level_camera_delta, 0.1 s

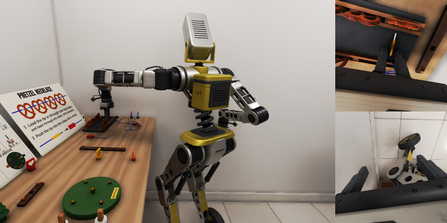R 398 547 1194, 2 100 1, 27 0 -96, 110. L -397 402 1196, 0 100 0, 4 0 100, 18. Base. Camera 1208, 1 27 96, 100 -4 0

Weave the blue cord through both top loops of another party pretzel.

R500500500 L502501500500499500482 B500500500
